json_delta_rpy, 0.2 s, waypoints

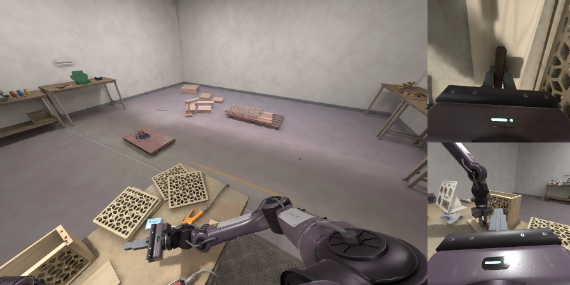R 465 129 225, 32 95 4, 94 -32 9, 0. L 450 388 29, 0 0 -100, 92 38 0, 18. Base. Camera 134 -40 830, 72 -39 -57, -48 -88 0

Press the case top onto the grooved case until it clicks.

{"right": {"position": {"x": -0.1, "y": 0.0, "z": 0.1}}, "left": {"position": {"x": 0.2, "y": -0.1, "z": 14.4}, "grip": 0.00}, "base": {"forward": 0.0, "left": -0.1, "turn_left": 0.0}}
